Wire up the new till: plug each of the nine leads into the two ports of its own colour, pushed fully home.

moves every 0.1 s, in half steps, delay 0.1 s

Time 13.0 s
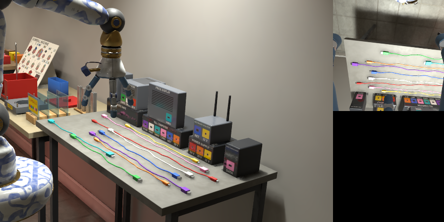C517 R462600583499600500477500597142t500418647i571541647m429541647e390519548

hold
B502503504
B506512513
B511525526
B515537539
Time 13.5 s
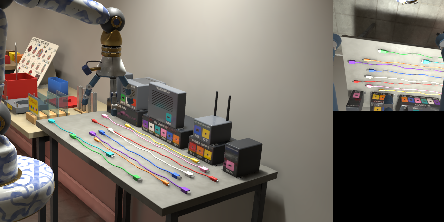C517 R462600592499600500473499596142t500418647i571541647m429541647e391519554

B519546549
B522552555
B523556559
B523556560
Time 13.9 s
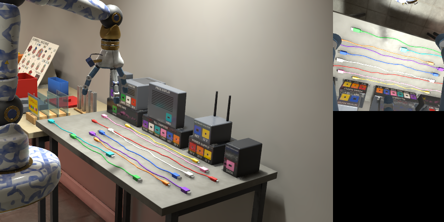C517 R455600630499600500458500591142t500418647i571541647m429541647e391519581

B522554557
B520548551
B517540543
B513530532
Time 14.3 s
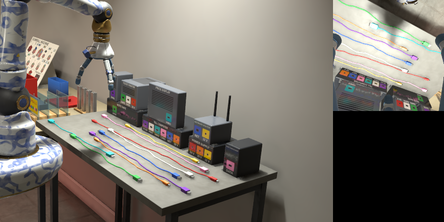C517 R443600666499600500444500583142t500418647i571541647m429541647e388519607

B508518519
hold
hold
hold
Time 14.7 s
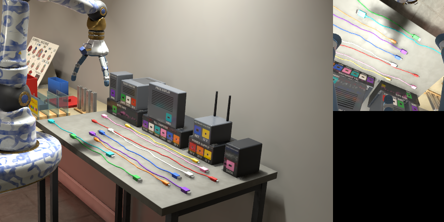C517 R439600673499600500441500581142t500418647i571541647m429541647e386519613

hold
hold
hold
R500502500
R500512500e500512500
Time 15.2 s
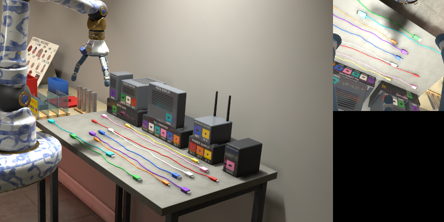C517 R439600673499600500441500581142t500418647i571541647m429541647e386519613

R500526500e500528500
R500540500e500540500
R500550500e501542502
R500548500e501542502
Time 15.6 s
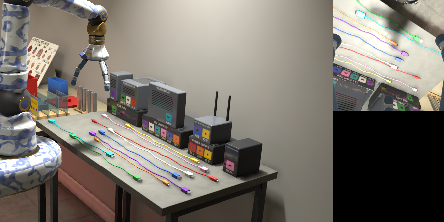C517 R439607673499600500441500581142t500418647i571541647m429541647e387526613

R500544500e500542500
R500542500e500542500
R500540500e500542500
R500532500e499542498
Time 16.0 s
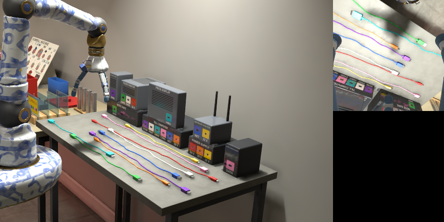C517 R439617673499600500441500581142t500418647i571541647m429541647e387535613

R500518500e499532496
hold
hold
hold
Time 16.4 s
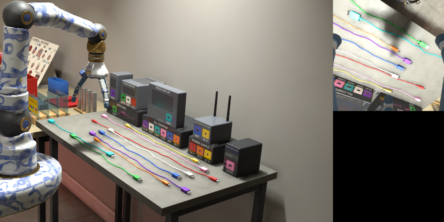C517 R439620673499600500441500581142t500418647i571541647m429541647e386539613

hold
Rt500501500i499499500m501499500
Rt500505500i493496501m507496501
Rt500524506i476486506m524486506
Rt500525506i473484506m527484506
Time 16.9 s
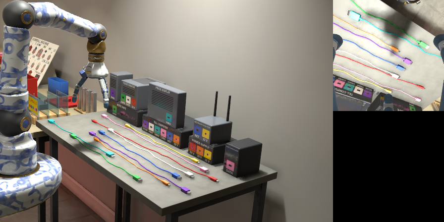C517 R439620673499600500441500581131t500425648i563536649m437536649e386539613

Rt500524504i473484503m527484503
Rt500514500i473484499m527484499
Rt500509499i473485496m527485496
Rt500509498i477487496m523487496
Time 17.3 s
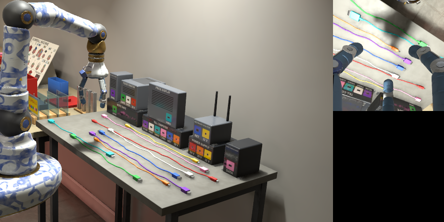C517 R439620673499600500441500581063t500450652i530517651m470517651e386539613

Rt500512496i479488495m521488495
Rt500512495i481489494m519489494
hold
hold
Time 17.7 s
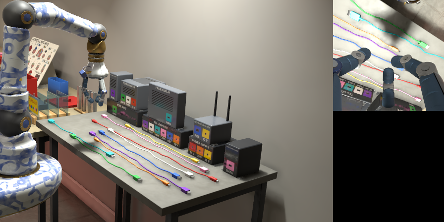C517 R439620673499600500441500581019t500464647i507504645m493504645e386539613

R500504513501494497500
R499510528503488497500
R498516543504482494500
R498520554506476494500i497500499m503500499
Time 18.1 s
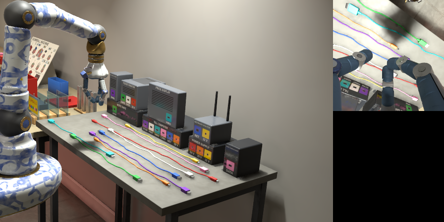C517 R439622678502600502435500576017t500464646i507502645m493502645e388540615

R496524567508470493500
R496528573510468492500
R497528575510468492500
R497528575510468492500
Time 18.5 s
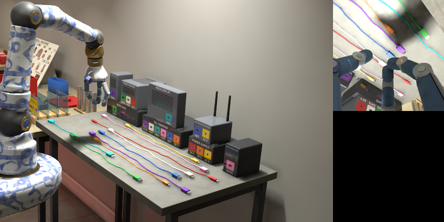C517 R439628694506599508419500559017t500464646i507503645m493503645e391541624

R497528575512466492500
R496528573513466493500
R499528575513468495500
R499528575513468495500
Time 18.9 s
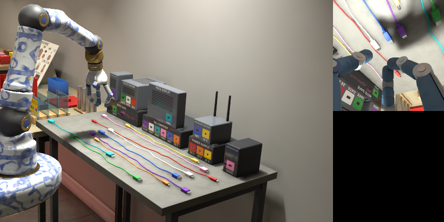C517 R438635711507598518407500537017t500464646i507503645m493503645e394544633

R499528575513466495500
R499528575514466497500
R499528575514468497500
R499526575514468497500
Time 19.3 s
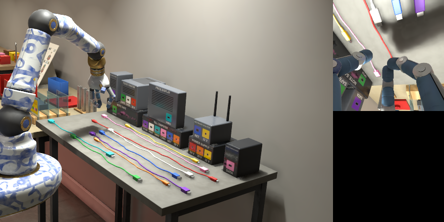C517 R437641727503596528401500513017t500464646i507503645m493503645e400549642

R499526575515466499500
R499528577515466501500
R501528576515468501500
R501528576515468501500
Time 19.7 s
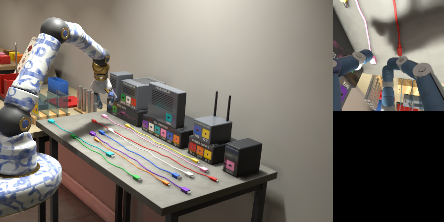C517 R437648744495593537401500488017t500464646i507503645m493503645e408557652

R501528574513466502500
R501528574514468504500
R501528568512472504500
R502530554510476503500
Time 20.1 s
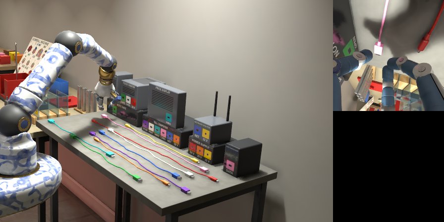C517 R436654760483589542407499464017t500464646i507503645m493503645e418570661

R501530534507486502500
R501528515504494501500
R499516504
R501506502503500501500
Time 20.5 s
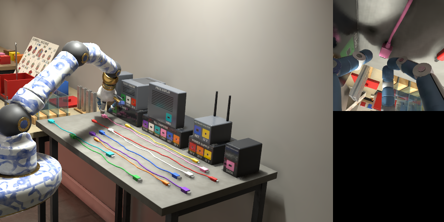C517 R436660765480588543409500458017t500465646i507503645m493503645e421576665

hold
hold
R502502499500498500500
R503504497498490501500
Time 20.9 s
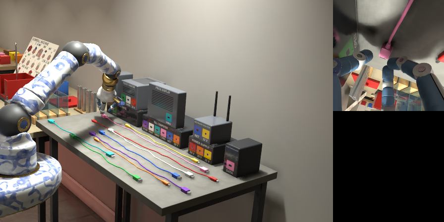C517 R436660765480587544409501458017t500465646i507503645m493503645e422576665

R502508495498480501500
R503508497498476501500
R501496504500508500500
hold
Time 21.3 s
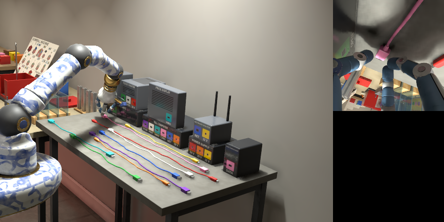C517 R436661764478588543412501452016t500466646i507503645m493503645e423577665

Rt500497500
Rt500497500
hold
R502500499
R502500499499496503500
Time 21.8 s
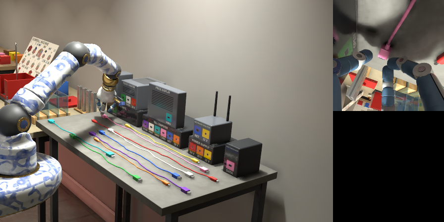C517 R436660764479588544411501455018t500464646i507503645m493503645e422576665

R504500499499488503500t500499500
R506500498499482503500
R506500498499478503500t500501500
R504502501499482503500
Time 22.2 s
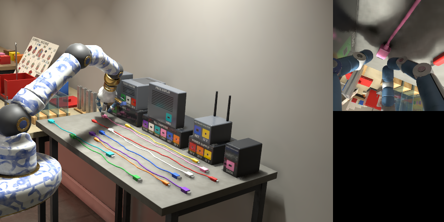C517 R436660763474587541416500446016t500466646i507503645m493503645e425578665

R501502502500502500500t500498500
Rt500496501
Rt500494501
Rt500494500
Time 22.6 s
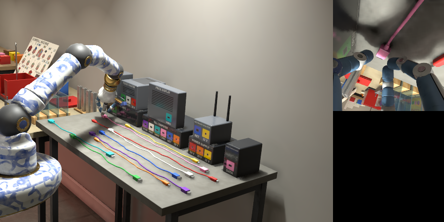C517 R436660764475587542415501447018t500464647i507503645m493503645e424578664

hold
Rt500497499
Rt500499499
R504494501t500500499
R504490501t500501499
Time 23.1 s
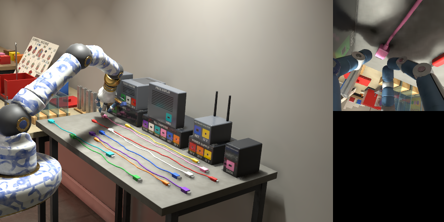C517 R436660763475587542415501447017t500465646i507503645m493503645e424578664

R504484501t500501500
R502482499
R499486498t500500501
R500488500t500499501
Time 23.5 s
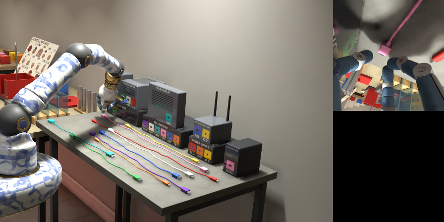C517 R436657763474587542415501447017t500465646i507503645m493503645e424577664

hold
hold
hold
R497502499500502500500
R496508499500504500500
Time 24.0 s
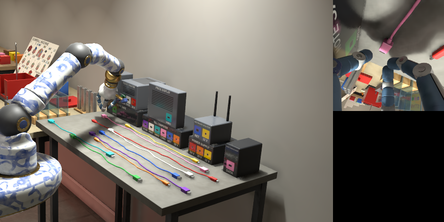C517 R436656763475587542415500447017t500464646i507503645m493503645e424577664

R496510501500506500500
R498510501500506500500
R498510501500506500500
R496510501500506500500
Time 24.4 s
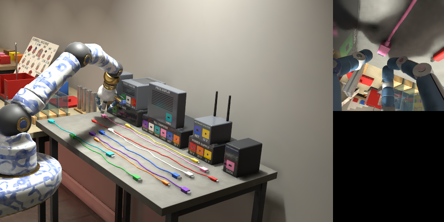C517 R436659764476587543413500451017t500464646i507503645m493503645e423576664

R496510499498506501500
R497510499500506500500
R500510500500504500500
R500510500
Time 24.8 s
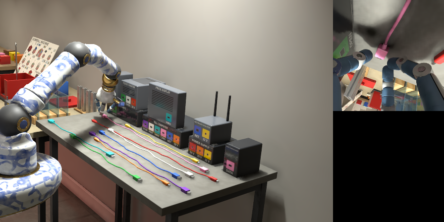C517 R435661764478587543411500455017t500464646i507503645m493503645e423576664

R500512500
R500510500
R500508500
R500508500
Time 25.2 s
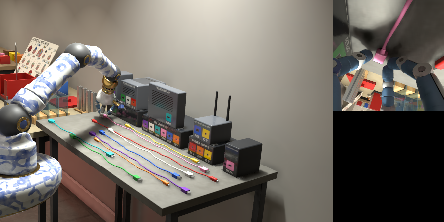C517 R435663764478588543411500455017t500464646i507503645m493503645e423577665

R500506500
R500506500
R500506500
R500506500
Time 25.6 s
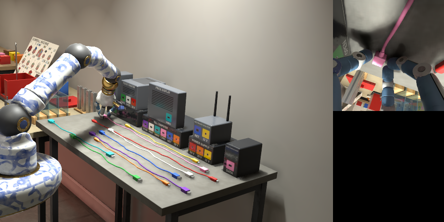C517 R435665764478588543411500455017t500464646i507503645m493503645e423578665

R500506500
hold
R500500500i497499499
Ri495499498
Ri496499499
Ri497500499
Ri498500499
hold
Rt500501500i501501501m500502501
Rt500505500i498500501m503500501
R500504500i498500502
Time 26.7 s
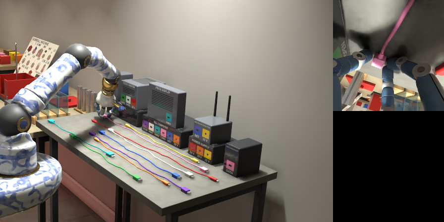C517 R435665764478588543411500455017t500465646i506502645m492503646e423578665

R500506500t500505500
R500508500t500505500
Rt500505500m505499499
Rt500501500m504499498
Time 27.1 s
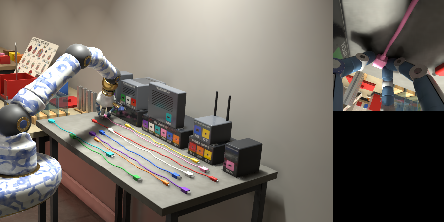C517 R435665764478587543411500455013t500470647i503502646m491503648e424578665

Rt500513495i485491489m520490487
R498506501t500528486i469482470m536481467
R499492498498502501500t500540474i460477447m545476444
R499472496498504501500i460478448
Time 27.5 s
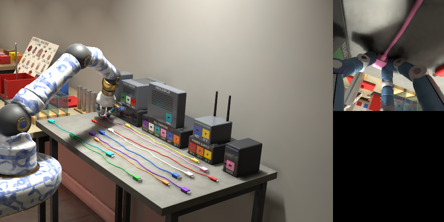C517 R435666764478588543411500455009t500473645i503501645m493501647e423578665

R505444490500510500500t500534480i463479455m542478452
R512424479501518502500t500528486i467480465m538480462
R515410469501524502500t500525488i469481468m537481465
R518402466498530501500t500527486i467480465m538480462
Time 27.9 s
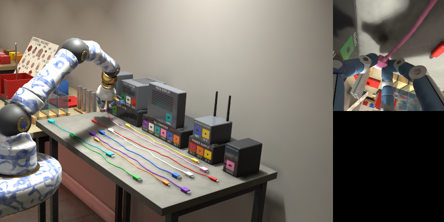C517 R437652761482587545407500464008t500474644i502502645m493502647e419568658

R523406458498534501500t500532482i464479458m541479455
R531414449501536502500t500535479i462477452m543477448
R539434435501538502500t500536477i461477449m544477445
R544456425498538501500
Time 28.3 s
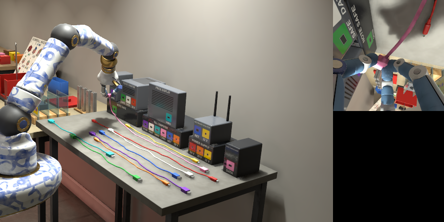C517 R443633751494587549401499490008t500474644i501502645m493502647e412555647

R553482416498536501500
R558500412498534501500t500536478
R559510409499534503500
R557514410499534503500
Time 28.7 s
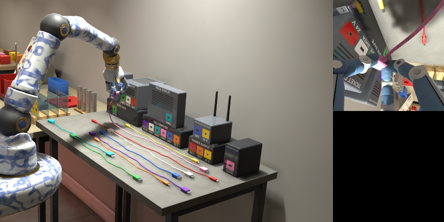C517 R455629732507587548402498517007t500475644i501502645m493502647e407548635

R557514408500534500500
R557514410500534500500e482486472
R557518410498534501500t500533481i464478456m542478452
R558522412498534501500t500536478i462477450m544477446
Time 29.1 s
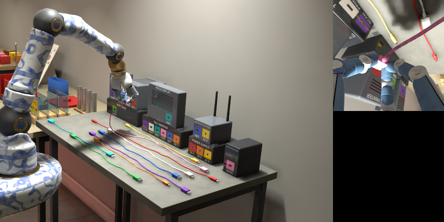C517 R468632712518587546409497542007t500475644i501502645m493502647e404545628

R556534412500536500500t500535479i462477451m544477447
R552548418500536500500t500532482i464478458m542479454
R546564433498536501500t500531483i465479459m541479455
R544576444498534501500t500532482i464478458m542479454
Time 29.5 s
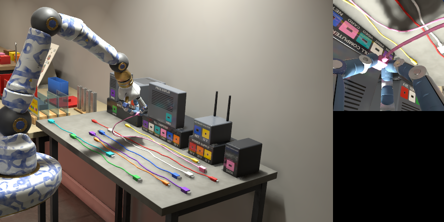C517 R481641693529587539424496565008t500475644i501502645m493502647e406545627

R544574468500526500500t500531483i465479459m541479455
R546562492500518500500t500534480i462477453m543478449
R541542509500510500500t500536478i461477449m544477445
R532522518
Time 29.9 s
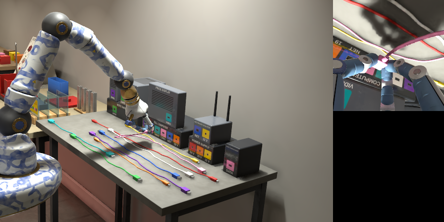C517 R491656688535588533437496577007t500475644i501502645m493502647e415550632

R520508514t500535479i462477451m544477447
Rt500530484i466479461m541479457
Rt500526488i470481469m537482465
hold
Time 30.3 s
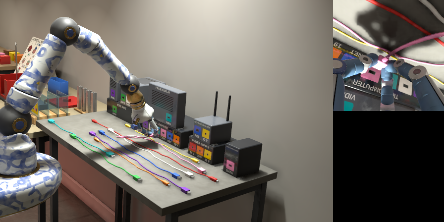C517 R494658690536587533437496578008t500475644i501502645m492501647e418552634

Rt500525488i470482470m536482466
R503498501t500525488i471482471m535483468
R506498504500498500500t500524489i472483473m534483470
R506498506499496498500i472483474
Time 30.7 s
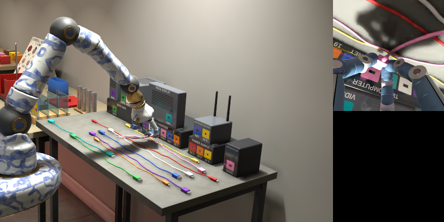C517 R495658690536587533437496577008t500474645i501501645m492501647e418552634

R506498506499496498500t500523489i473484474m533484471
R506498506502496499500t500523490i473484475m533484472
R508498506502496499500t500522490
R508498506500496500500
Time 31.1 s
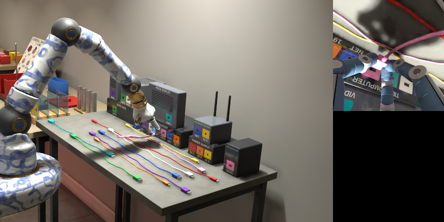C517 R496658692535587535434497575008t500474645i501501645m492501647e420553634

R507498508500496500500m532484472
R507498508i474484476
R508500506
R508502506m532485473
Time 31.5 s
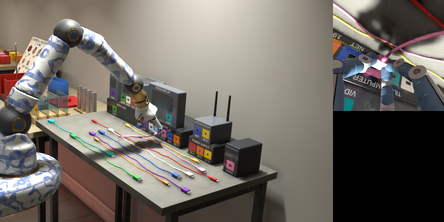C517 R498657693534587535433497574008t500474645i501501645m492501647e421554634

R509502507
R507500508
R507500508t500523489i472483473m534484470
R499500498t500527487i469482469m536482466
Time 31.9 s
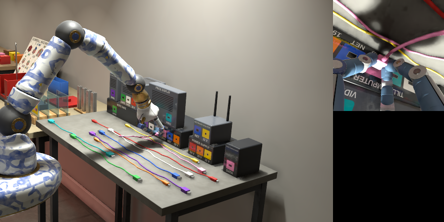C517 R499658695534587535433497574008t500474645i502501645m493501647e422555636

hold
R497500499
Rt500526487
hold
